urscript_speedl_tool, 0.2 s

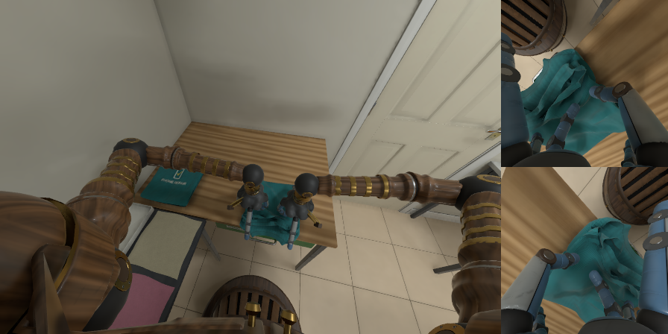R 195 748 344, 2 100 8, -98 0 22, 34, tips 0 -26 178, 143 0 160, 0 27 179, -146 0 158. L 9 748 386, 1 100 8, -98 -1 18, 34, tips 0 27 179, 146 0 158, 0 -27 179, -146 0 158. Base. Head 11 49. Camera 1596, 0 76 65, 100 0 0

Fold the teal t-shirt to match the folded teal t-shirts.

speedl(in_tool([-0.005, 0.007, 0.051, -0.01, -0.01, -0.09]), a=5) # right
rq_move(211) # right
set_thumb([0.000, 0.000, 0.000]) # right
set_index([0.000, 0.000, 0.000]) # right
set_middle([0.000, 0.000, 0.000]) # right
set_ring([0.000, 0.000, 0.000]) # right
speedl(in_tool([-0.004, -0.005, 0.055, 0.02, -0.03, 0.05]), a=5) # left
rq_move(211) # left
set_thumb([0.000, 0.000, 0.000]) # left
set_index([0.000, 0.000, 0.000]) # left
set_middle([0.000, 0.000, 0.000]) # left
set_ring([0.000, 0.000, 0.000]) # left
set_base([0.000, 0.000, 0.00])
set_head([0.00, 0.00])
